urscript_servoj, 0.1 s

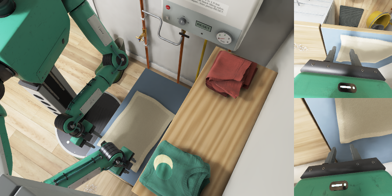R joints 72 51 -105 106 56 -58 79, 556 -264 978, 25 3 -97, 19 98 8, 47. L joints 40 -12 -92 90 16 -103 83, 356 -218 976, 41 2 -91, 19 98 11, 46. Torso joints 866. Base. Camera 760 -375 2142, -20 35 -91, 92 38 -6
servoj([1.2578, 0.8986, -1.8368, 1.8524, 0.9694, -1.0073, 1.3742]) # right
rq_move(147) # right
servoj([0.6963, -0.2153, -1.6101, 1.5757, 0.2835, -1.7900, 1.4556]) # left
rq_move(148) # left
set_torso([0.866])
set_base([0.000, 0.000, 0.0000])

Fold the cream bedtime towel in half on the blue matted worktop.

servoj([1.2530, 0.8940, -1.8369, 1.8447, 0.9675, -1.0031, 1.3733]) # right
servoj([0.6945, -0.2132, -1.6117, 1.5710, 0.2817, -1.7832, 1.4548]) # left
